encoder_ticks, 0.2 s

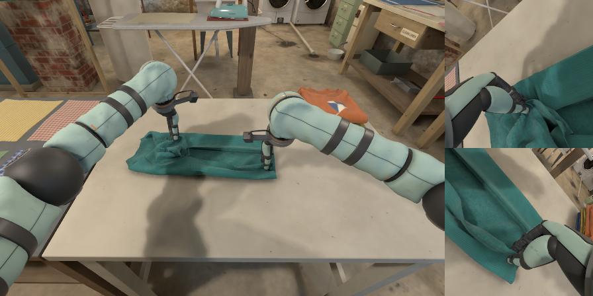R joints 80 44 -53 91 92 -108 96, 604 -120 24, -27 2 -96, 96 -7 -27, 1, tips 13 29 105, 19 42 105, 4 43 105. L joints 91 28 -45 43 86 -106 77, 706 144 35, -36 -10 -93, -89 -26 38, 0, tips 12 -34 106, 18 -44 106, 3 -42 105. Torso joints 141. Base. Head 0 28. Camera 227 0 451, 72 0 -70, 0 -100 0
2959,2552,1444,3078,3091,816,3137,1,13,29,105,19,42,105,4,43,105,3082,2364,1541,2535,3029,841,2927,0,12,-34,106,18,-44,106,3,-42,105,141,0,0,2048,2048,2372

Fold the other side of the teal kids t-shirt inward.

2960,2551,1445,3073,3090,817,3133,16,13,23,104,18,56,106,4,56,105,3085,2359,1540,2521,3025,849,2918,15,13,-24,104,18,-57,106,3,-55,105,141,0,0,2048,2048,2372
